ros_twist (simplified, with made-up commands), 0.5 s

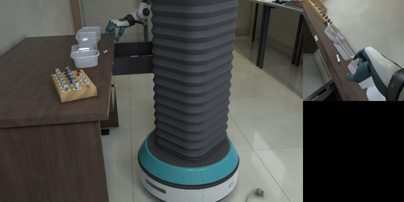R 122 -447 790, 56 -23 -79, 82 4 57, 35, tips 15 12 124, 15 81 126, 6 43 74, -10 40 66, -21 39 59. Base. Camera 1106 797 1141, -65 -63 -42, -68 73 -3

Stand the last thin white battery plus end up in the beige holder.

twist: {linear: {x: 0.076, y: 0.060, z: -0.018}, angular: {x: -0.58, y: 0.54, z: 0.39}}
gripper: {position: 0.034}
thumb: {thumb_x: 0.000, thumb_y: 0.000, thumb_z: 0.000}
index: {index_x: 0.000, index_y: 0.000, index_z: 0.000}
middle: {middle_x: 0.000, middle_y: 0.000, middle_z: 0.000}
ring: {ring_x: 0.000, ring_y: 0.000, ring_z: 0.000}
little: {little_x: 0.000, little_y: 0.000, little_z: 0.000}
cmd_vel: {linear: {x: 0.000, y: 0.000}, angular: {z: 0.000}}
